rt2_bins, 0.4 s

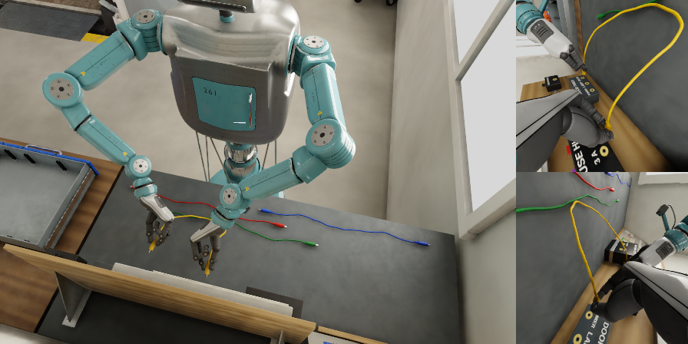R 552 -106 954, 80 -12 -59, 11 99 -5, 1, tips 16 37 124, 16 60 125, 7 45 64. L 593 79 984, 75 26 -61, -16 96 21, 0, tips 15 -37 125, 16 -59 127, 7 -44 64. Base. Camera 840 281 1947, -51 -12 -85, -24 97 0

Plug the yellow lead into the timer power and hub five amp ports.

0 150 132 110 127 130 147 255 128 128 128 128 128 128 128 128 128 133 109 130 130 132 101 255 128 128 128 128 128 128 128 128 128 128 128 128
